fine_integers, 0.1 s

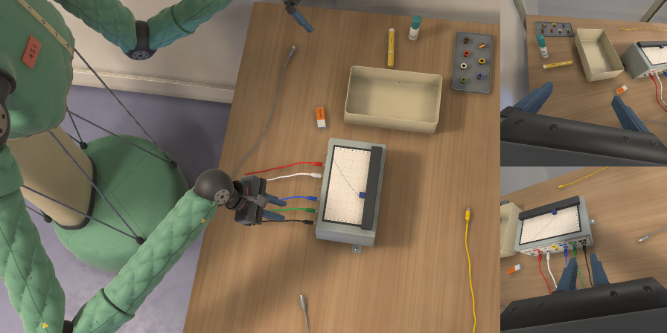R 685 -313 164, 66 -2 -75, -11 -99 -6, 25. L 796 239 185, 59 -44 -67, -56 -83 4, 110. Camera 791 -805 1735, -11 36 -93, 99 2 -11
68465,-31270,16361,-29114,1937,-11046,2478,79576,23942,18471,25394,-7575,10993,11000

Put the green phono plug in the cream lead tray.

70944,-29042,12511,-29959,2172,-10733,2478,79592,23952,18473,25373,-7571,11020,11000
